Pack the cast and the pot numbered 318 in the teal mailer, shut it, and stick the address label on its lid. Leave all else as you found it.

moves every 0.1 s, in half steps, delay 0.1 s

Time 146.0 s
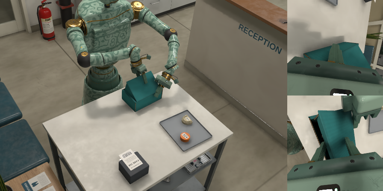C543 R515832638534593484556466424058e428782623 L534846617458566438429434477000e559798723

R495524509508500508504
R493516509517500514500
R491514510525500518506
R490516513525500518500
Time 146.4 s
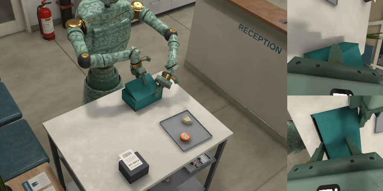C543 R513836639529595490558475422069e428784623 L534846617458566438429434477000e559798723

R489516516522500515508
R491520515516500511500
R494524511507500506503
R496524506503500503500
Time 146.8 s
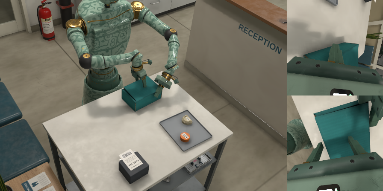C543 R512840642520598502559490420080e430786624 L534846617458566438429434477000e559798723

R497520503
R499512503
hold
hold
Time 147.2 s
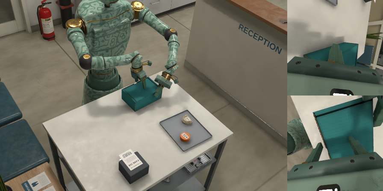C543 R511842642520598502559490420080e430787624 L534846617458566438429434477000e559798723

R499490503498500501500 L503496503
R498470496493502499500 L507490506500498500500
R495442478484506494500 L513480510
R489430455478508490500 L515476515500496500500
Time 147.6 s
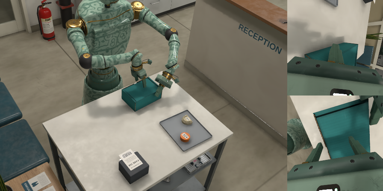C543 R511838641521598498558486420080e430785624 L535845618458566438429434477000e560797724

R482444427476506489500 L517474519500496500500
R474468405476506489500 L518478521500496500500
R470484395476506491500 L517482523
R469490393476506491500 L514482527e518482527
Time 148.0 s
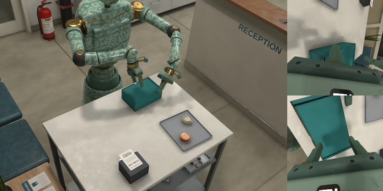C543 R507828624529594479552466421080e422779620 L539840622460566437430434475000e564794729

R470496395476506491500 L511482530
R470502395474508490488 L511484530
R470508395473508488500e452516495 L512486532
R470512395473508488477 L512486532
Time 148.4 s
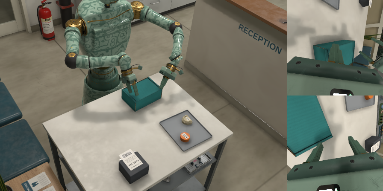C543 R500828600534586461545449427068e411782618 L542837628460566437430434475000e568791735

R470512395474508490500 L510488533
R470514395474506490486 L509488531
R470514395473506488500 L509488531
R469516398473506488493 L510488533
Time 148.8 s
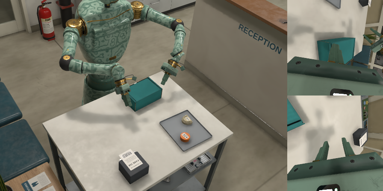C543 R494831577537574444536433436041e403786618 L545834635460566437430434475000e571789742

R469516398474506490500 L510486533
R470514400474506490500 L511486530
R470512400476508489500 L511488530
R469512404476508489500e503518503 L508488529
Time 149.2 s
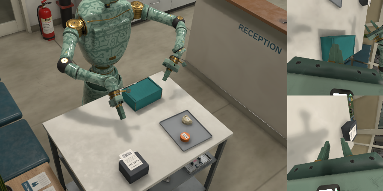C543 R487834555539559429528419448034e399792619 L548831642460566437430434475000e573788749

R477510427481504491500 L506490524
R486506454486502493500 L505492515
R495502478 L503494507
R498500494
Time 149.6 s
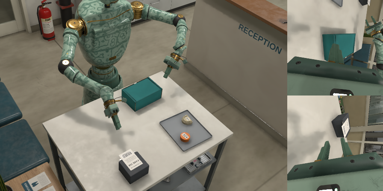C543 R483836541539548421521412458034e400795619 L549830646460566437430434475000e574787754

hold
L498500501
R501500502
hold
hold
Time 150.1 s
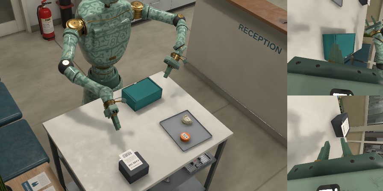C543 R483836540540547421521412458034e400795619 L549830646460566437430433475000e574787754

hold
hold
L499500503 B500497502
B502487507
B504474514
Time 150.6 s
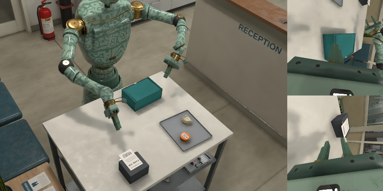C543 R483836540540547421522412458034e400795619 L549830646460566437430433474000e574787754

B506461521
B509451526
L497498499 B510445530
B510441532
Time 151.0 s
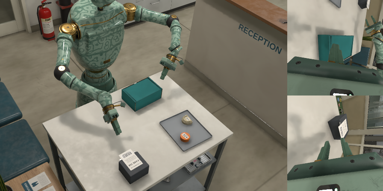C543 R484836530545547424524412459034e396795605 L543830640465566434432433470000e562787751

B510441532
B510444530
B509451526
B507461521
